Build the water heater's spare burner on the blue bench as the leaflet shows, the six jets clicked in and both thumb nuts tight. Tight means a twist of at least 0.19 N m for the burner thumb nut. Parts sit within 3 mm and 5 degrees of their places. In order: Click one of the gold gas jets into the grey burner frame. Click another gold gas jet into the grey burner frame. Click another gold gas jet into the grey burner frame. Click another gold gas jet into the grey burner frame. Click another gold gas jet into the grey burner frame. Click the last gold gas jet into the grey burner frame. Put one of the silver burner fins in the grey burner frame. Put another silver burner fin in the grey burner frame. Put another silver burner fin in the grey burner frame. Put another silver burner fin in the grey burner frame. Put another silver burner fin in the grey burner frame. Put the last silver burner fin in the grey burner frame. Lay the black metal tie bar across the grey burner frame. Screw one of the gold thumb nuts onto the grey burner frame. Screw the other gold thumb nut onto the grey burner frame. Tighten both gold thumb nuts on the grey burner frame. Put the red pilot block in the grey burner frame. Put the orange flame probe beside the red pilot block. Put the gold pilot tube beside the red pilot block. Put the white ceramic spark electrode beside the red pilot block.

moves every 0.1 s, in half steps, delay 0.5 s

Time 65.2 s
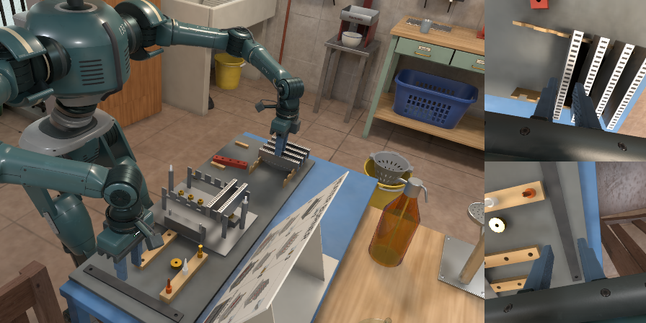C534 R459669393499600500454500411033e387598392 L549671523500600500548500588022e510606587

hold
hold
L500498500500502500478
hold
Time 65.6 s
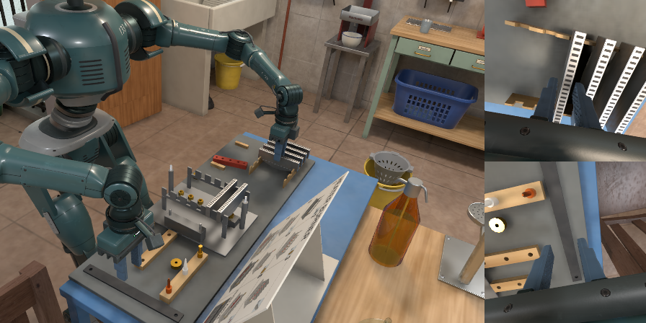C534 R459669393499600500454499411033e387598392 L549678523500600500548500588022e510609586

hold
hold
L500496500
L500480500
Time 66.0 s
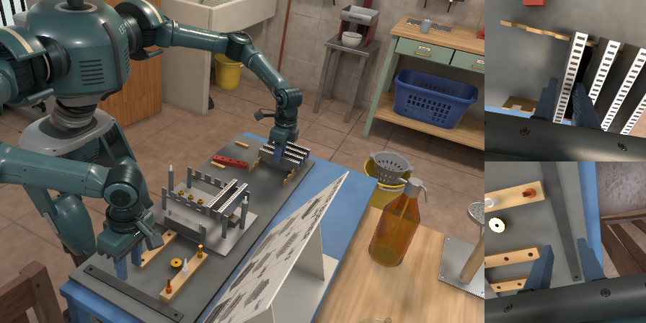C534 R459669393499600500454500411033e387598392 L549678523500600500548500587020e509609586

L498460498500504500500
L493442491500516500500
L487432483500526500500
L478440472502532500500
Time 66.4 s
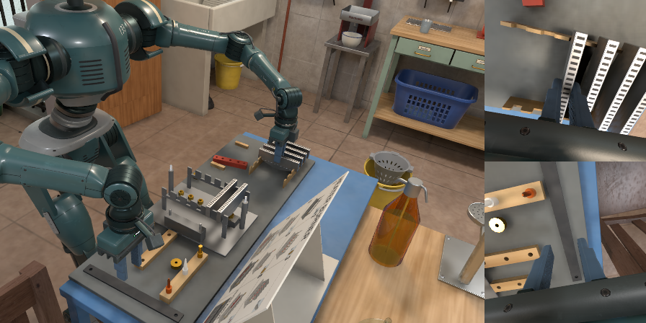C534 R459669393499600500454500411033e387598392 L549678523500600500549500587011e510609586

L469456463502534502500
L462470451500536502500
L455478444500536500500
L451484440500536500500
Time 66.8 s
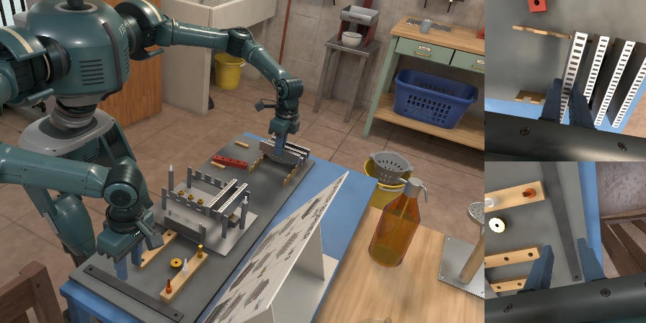C534 R459669393499600500454499411033e387598392 L547667521500600500558500582011e510604586

L451486438500536500500
L451486438500536500500
L450486436500536500500e502488454
L451486438498536502500
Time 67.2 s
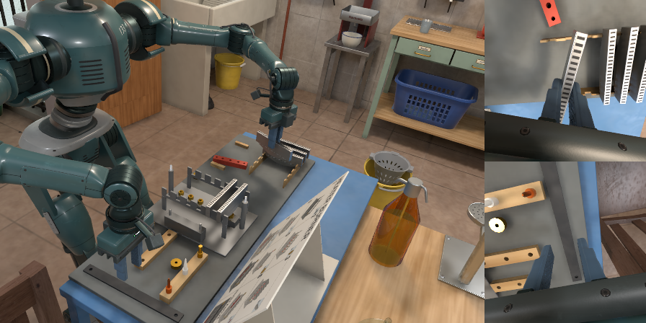C534 R459669393499600500454499411033e387598392 L539659511500600501577500563011e511602581

L451484438498536502500
L451484438500534500500
L451484438500534500500
L448486436500536500500
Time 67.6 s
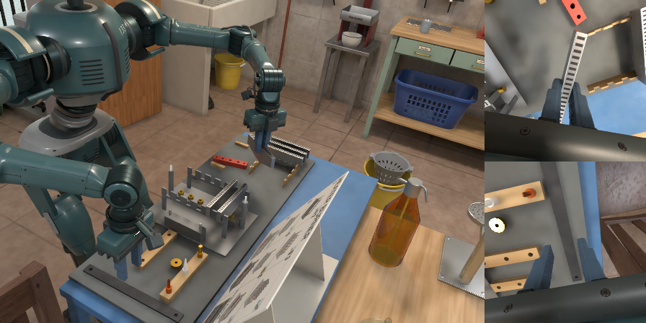C534 R459669393499600500454499411033e387598392 L528656498500600501592500540011e512600571

L451486438500536500500
L451486440500536500500
L453486440498536500500
L457496443498536500500
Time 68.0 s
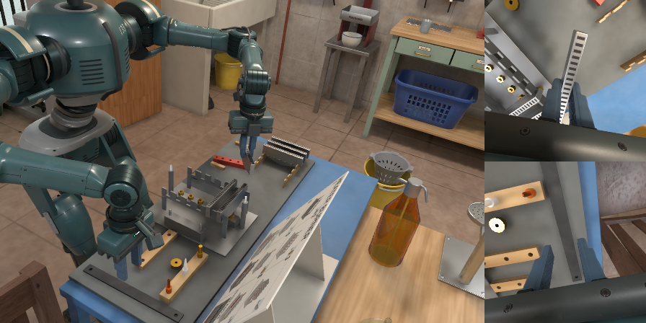C534 R459669393499600500454499411033e387597392 L517653484499600501599500514011e511598558

L462508451500536500500
L469528461500536500500
L475542468500534500500
L484548481500526500500
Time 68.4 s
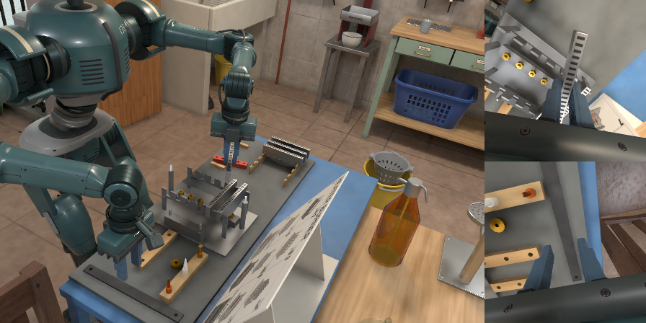C534 R459669393499600500454499411033e387597392 L506650471500600501599501486011e508597545

L493544493498520500500
L500526498
L500510500
hold
